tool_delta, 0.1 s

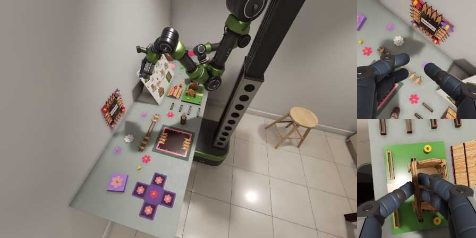R 192 804 988, -25 88 -41, -95 -13 29, 0, tips 0 -9 144, 12 7 147, -12 7 146. L -159 515 687, -50 85 -17, -33 0 95, 20, tips 0 19 145, 12 -18 147, -12 -18 147. Base. Camera 935, 4 79 61, 100 -5 0

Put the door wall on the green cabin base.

R488497522500500500500t500526484i500475486m500479488 L500500500500500500501t500500500i500500500m500500500
